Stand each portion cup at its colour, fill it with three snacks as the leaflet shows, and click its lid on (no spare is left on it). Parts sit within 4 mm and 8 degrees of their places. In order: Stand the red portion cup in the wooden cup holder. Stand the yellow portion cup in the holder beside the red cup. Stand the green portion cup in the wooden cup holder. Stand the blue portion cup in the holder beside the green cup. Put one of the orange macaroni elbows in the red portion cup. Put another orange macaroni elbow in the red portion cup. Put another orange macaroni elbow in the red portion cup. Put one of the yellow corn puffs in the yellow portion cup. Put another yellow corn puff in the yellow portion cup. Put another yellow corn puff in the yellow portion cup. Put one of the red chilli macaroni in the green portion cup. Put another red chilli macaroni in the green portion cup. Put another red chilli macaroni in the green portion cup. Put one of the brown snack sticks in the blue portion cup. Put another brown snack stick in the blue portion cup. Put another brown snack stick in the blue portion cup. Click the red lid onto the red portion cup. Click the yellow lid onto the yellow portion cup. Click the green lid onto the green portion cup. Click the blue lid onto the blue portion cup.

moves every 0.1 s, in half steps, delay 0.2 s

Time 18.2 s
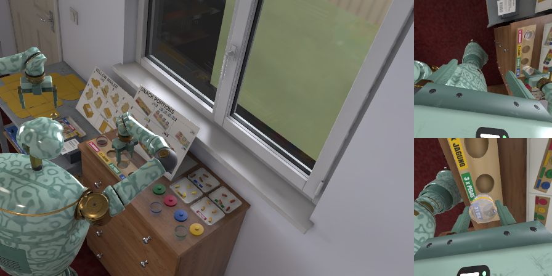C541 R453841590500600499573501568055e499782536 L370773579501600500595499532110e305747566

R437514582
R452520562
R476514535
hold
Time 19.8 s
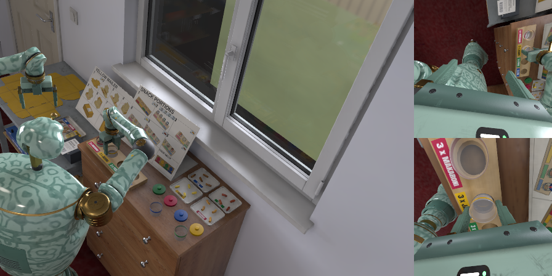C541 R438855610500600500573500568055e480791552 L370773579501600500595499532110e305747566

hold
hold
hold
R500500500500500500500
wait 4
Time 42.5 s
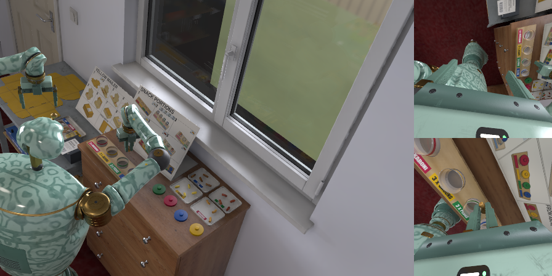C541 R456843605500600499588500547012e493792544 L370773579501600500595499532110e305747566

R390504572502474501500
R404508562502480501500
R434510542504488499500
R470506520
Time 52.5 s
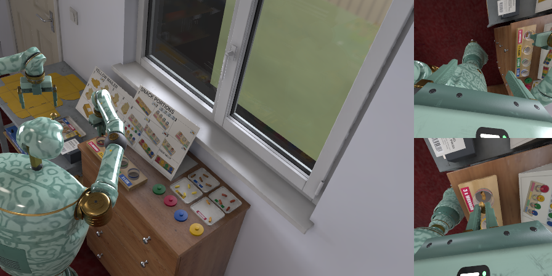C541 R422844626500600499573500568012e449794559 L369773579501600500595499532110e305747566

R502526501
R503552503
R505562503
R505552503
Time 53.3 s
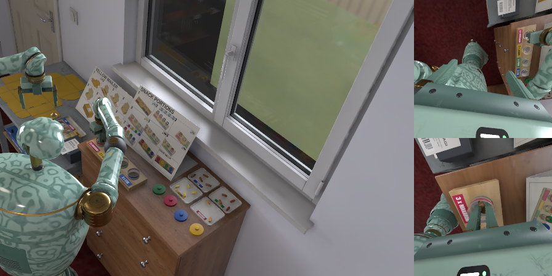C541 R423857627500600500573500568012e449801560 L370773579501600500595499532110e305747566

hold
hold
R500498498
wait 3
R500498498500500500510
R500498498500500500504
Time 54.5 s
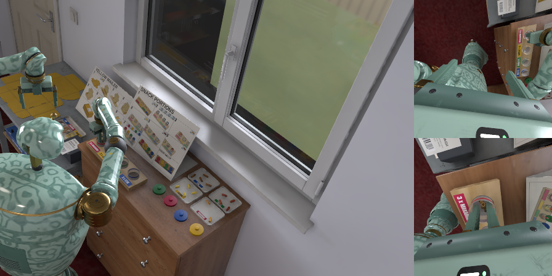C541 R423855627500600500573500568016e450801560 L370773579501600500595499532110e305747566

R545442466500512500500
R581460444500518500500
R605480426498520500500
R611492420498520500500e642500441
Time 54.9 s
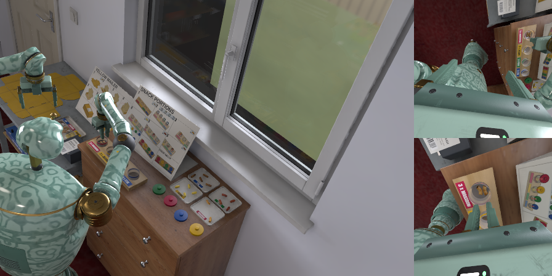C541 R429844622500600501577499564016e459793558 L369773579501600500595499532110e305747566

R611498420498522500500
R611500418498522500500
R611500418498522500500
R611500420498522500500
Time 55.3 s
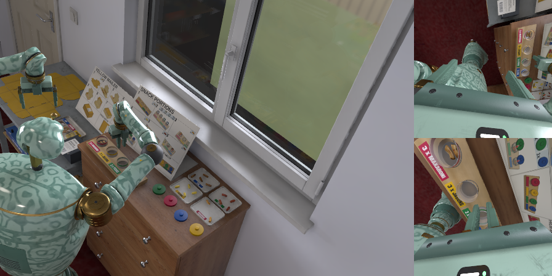C541 R453842606500600501586499551016e489792547 L369773579501600500595499532110e305747566

R613500419496522499500
R611500420496522499500
R610500420498522500500
R613500417498522500500
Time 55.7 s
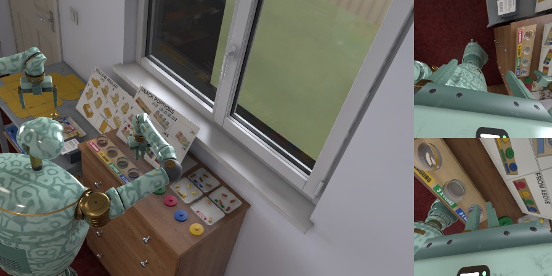C541 R476842589500600501593500537016e509792528 L370773579501600500595499532110e305747566

R613500417498520499500
R613500419498520499500
R612498422498522499500
R611500420498522499500
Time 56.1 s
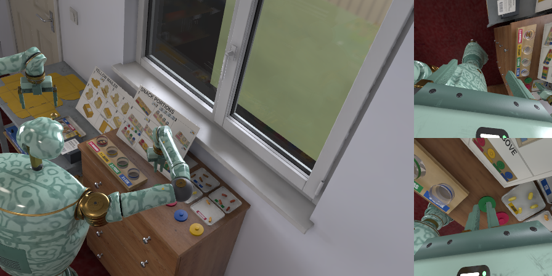C541 R500843572500600501598500522016e521794506 L370773579501600500595499532110e305747566

R611500420500522500500
R613500419500522500500
R613500419498522499500
R613500419498522499500
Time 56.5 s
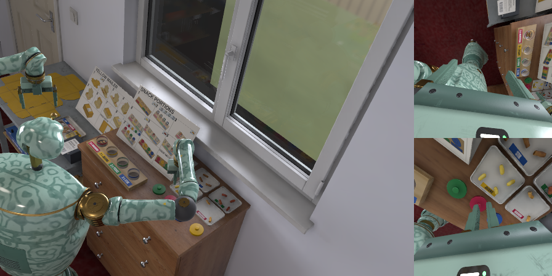C541 R526842554499600501600501504016e525798482 L370773579501600500595499532110e305747566

R611504420500522498500
R611512420500522498500
R599524429498518499500
R576540443498514499500
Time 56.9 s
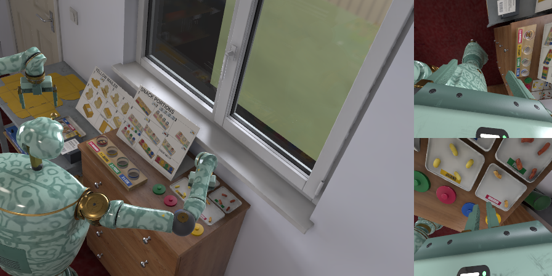C541 R547843539499600501600501490016e525800472 L370773579501600500595499532110e305747566

R549538465
R522520482
hold
hold
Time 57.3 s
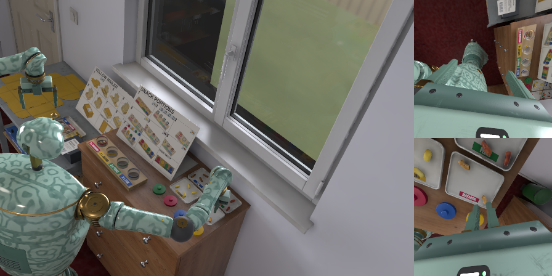C541 R561850529499600500598501482016e524803468 L370773579501600500595499532110e305747566

hold
R498524500500494500503
R496548499500488500500
R495556497500488500500
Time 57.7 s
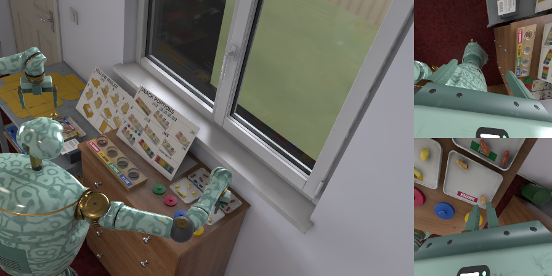C541 R561850529500600500599500483016e524803467 L370773579501600500595499532110e305747566

R498550499500492500500
R498538499
R500524500
R500510498
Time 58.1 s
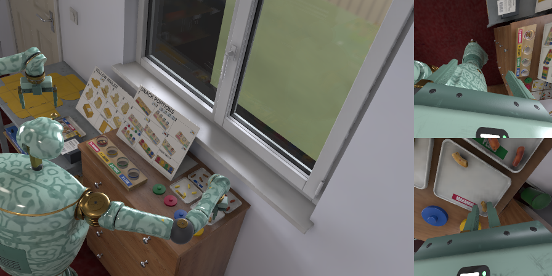C541 R560862529500600500600500490019e524805467 L370773579501600500595499532110e305747566

hold
hold
R500500500
hold
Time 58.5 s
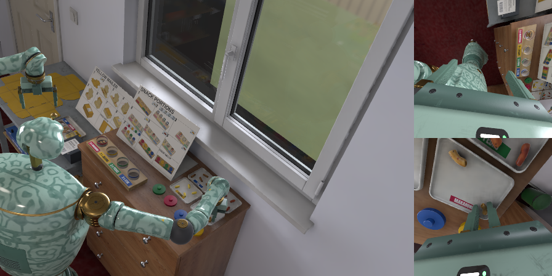C541 R560864529500600500600500490019e524805467 L370773579501600500595499532110e305747566

R500500500500500500490
hold
hold
hold
R500492500500498500497
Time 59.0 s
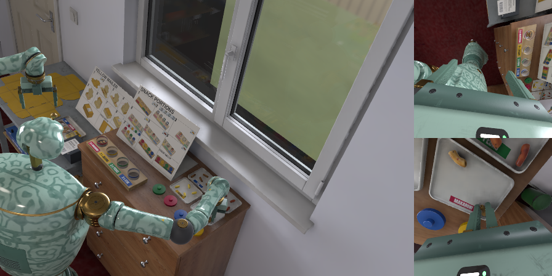C541 R560864529500600500600500490012e524805467 L370773579501600500595499532110e305747566

R500456500500498500505
R493420504500496500500
R466406521500490500500
R435414546500484500500
R408440567498480500500
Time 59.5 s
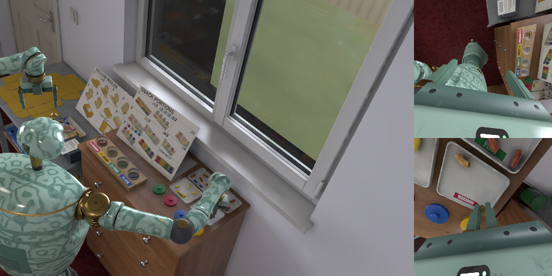C541 R560856529500600500600500492012e524804466 L370773579501600500595499532110e305747566

R392472577498480500500e505478544 Le500500500
R385492581500480502500
R383496582500480502500
R382500580500480502500
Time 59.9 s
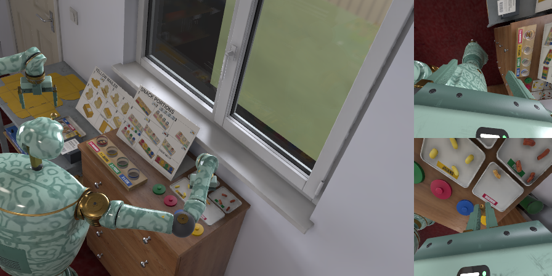C541 R543843542501600500600499505012e525801473 L370773579501600500595499532110e305747566

R383500582500480502500
R383500582500480502500
R381500582500480502500
R381500582500480502500e475484603
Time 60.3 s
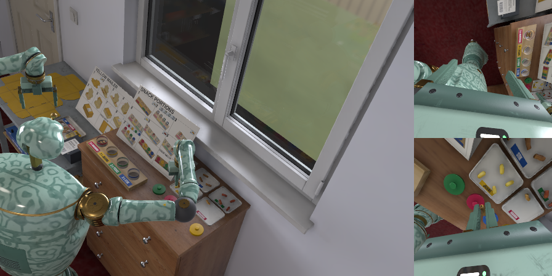C541 R516843561501600500598500521012e524796493 L370773579501600500595499532110e305747566

R383500582502480501500e467486604
R383500582502480501500e457490606
R381500582502480501500
R381500582500480502500
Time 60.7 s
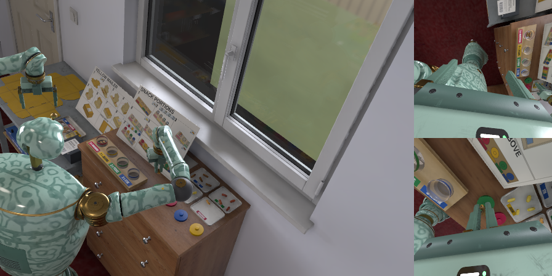C541 R494843576500600499594500533012e520794509 L370773579501600500595499532110e305747566

R381500582500480502500
R383500582502480500500
R383500582502480500500
R382500580502480501500
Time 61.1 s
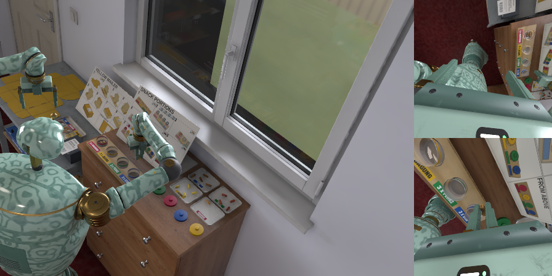C541 R470843593500600499589501547012e506792532 L370773579501600500595499532110e305747566

R381502582502480501500
R383502582502480500500
R386502579502480500500
R398506570504484501500
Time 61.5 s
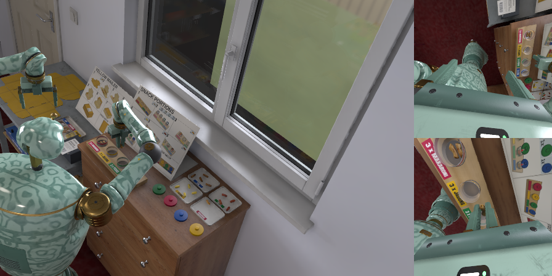C541 R445843611500600499581501559012e483791550 L370773579501600500595499532110e305747566

R417510556504490501500
R455508532
R483502513502498500500
hold
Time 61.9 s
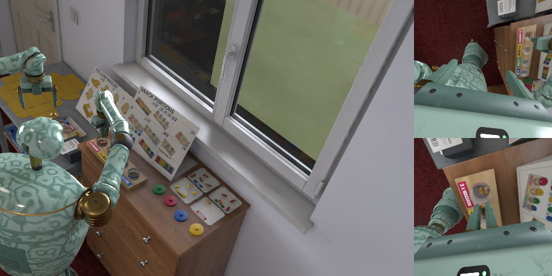C541 R425844625500600499574501567012e453793559 L369773579501600500595499532110e305747566

hold
R498526499
R496554499
R496562499
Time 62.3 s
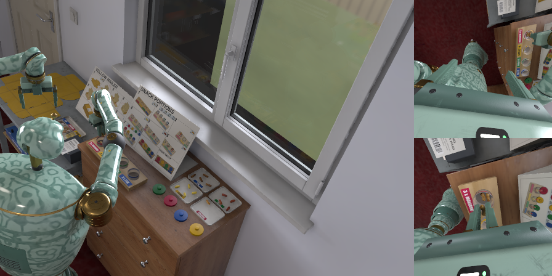C541 R423844627500600500573500568012e448794559 L370773579501600500595499532110e305747566

R496550499
R497530497
hold
hold
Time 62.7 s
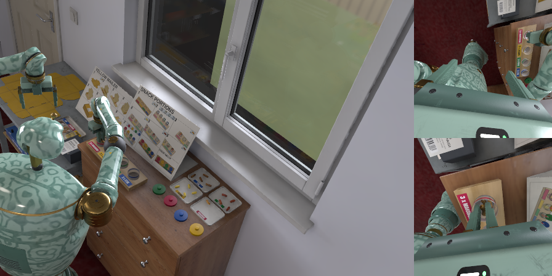C541 R422856627500600500573500568012e449800560 L370773579501600500595499532110e305747566

hold
R500500500500500500510
R500500500500500500504
R500490500
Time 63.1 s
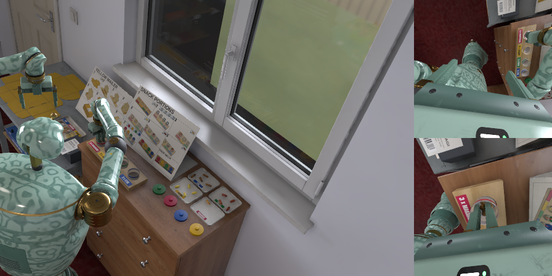C541 R422857627500600500573500568012e450801560 L370773579501600500595499532110e305747566

R504472501
R512452497500504500500
R518438491500514500500
R543442476500526500500
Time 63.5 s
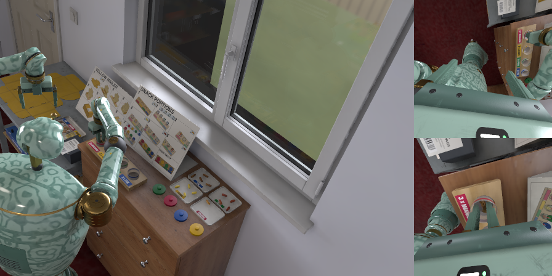C541 R422855627500600500573500568016e450800560 L369773579501600500595499532110e305747566

R580460457500540500500
R609478443500550500500e643490463
R618492437498552500500
R619498434498552500500
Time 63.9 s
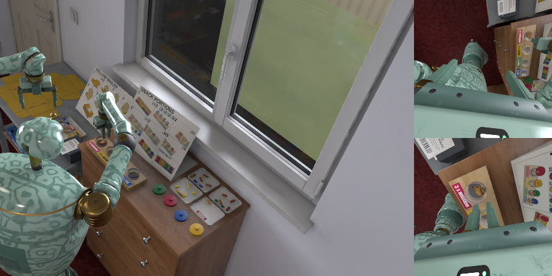C541 R431844622500600501584499554016e464792557 L369773579501600500595499532110e305747566

R617500435498552500500
R618500437498554500500
R618500437498552500500
R618500437498552499500
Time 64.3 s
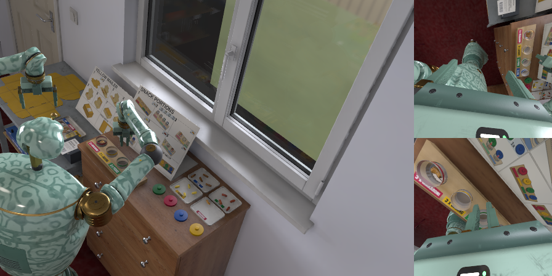C541 R456843609500600501598500519016e491793546 L369773579501600500595499532110e305747566

R618500437498552499500
R618500437498552500500
R618500437498552500500
R618500437498552499500
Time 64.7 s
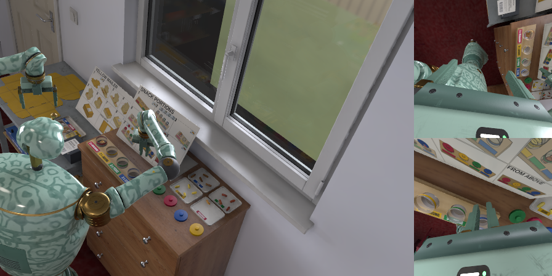C541 R481842596500600501598500480016e508794529 L370773579501600500595499532110e305747566

R618500437498554499500
R618500437500554498500
R616502437500552498500
R616506437498552499500
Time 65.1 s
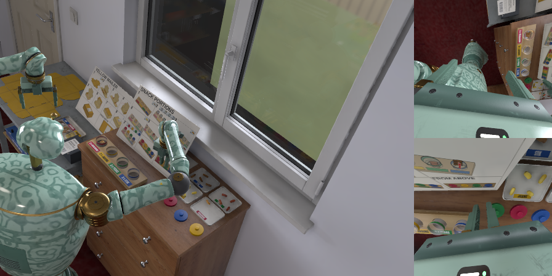C541 R509843582500600500581501441016e520796509 L370773579501600500595499532110e305747566

R616512437498550500500
R601524445500544500500
R576540458500532498500
R547536473500518498500
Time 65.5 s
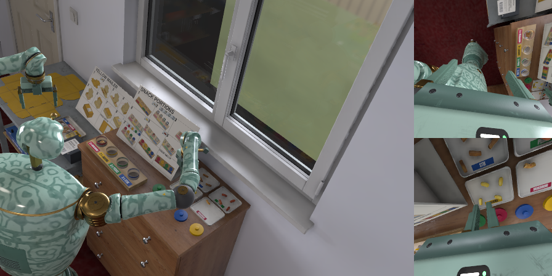C541 R531844570499600500557501418016e523797499 L370773579501600500595499532110e305747566

R520518489
R504504499500502498500
hold
hold
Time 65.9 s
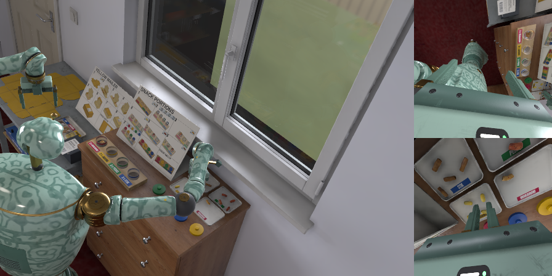C541 R542850564499600500543500410016e524801494 L370773579501600500595499532110e305747566

R500522500500496500505
R500546500500494500500
R500554498
R500548498500498500500
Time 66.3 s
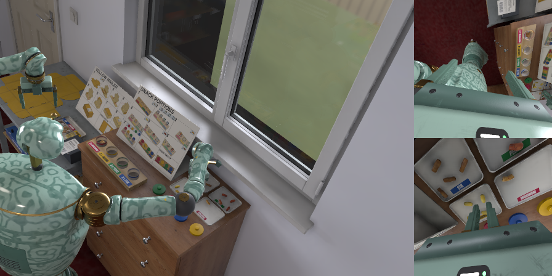C541 R542852564500600500544500410017e524801495 L370773579501600500595499532110e305747566

R500536498
R500524500
R500510500
hold
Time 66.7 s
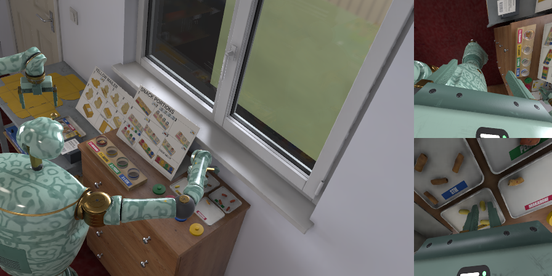C541 R542863564500600499546499411021e524805495 L370773579501600500595499532110e305747566

hold
R500498498502500500488
hold
hold
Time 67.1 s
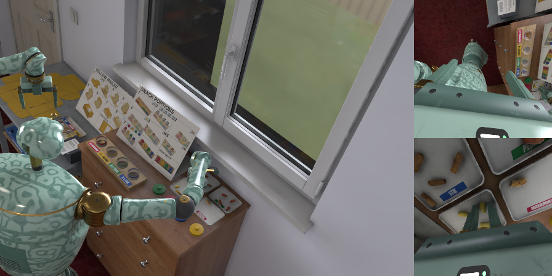C541 R542864564500600500546500411021e524806495 L370773579501600500595499532110e305747566

hold
R500480500
R500442500500504500500
R483414506500514500500
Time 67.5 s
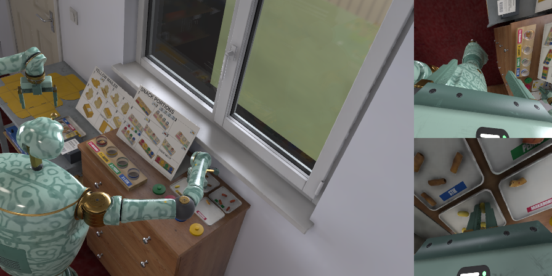C541 R542864564500600500546500411011e525806494 L370773579501600500595499532110e305747566

R456406520500528500500
R424424534498538500500
R398454545498540500500
R385480550498540500500
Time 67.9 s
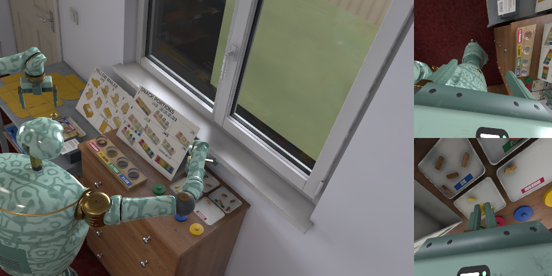C541 R536847567500600501532501405011e524801495 L370773579501600500595499532110e305747566

R379494552500542500500
R379500552500542500500
R377500552500540502500
R379500552500540502500
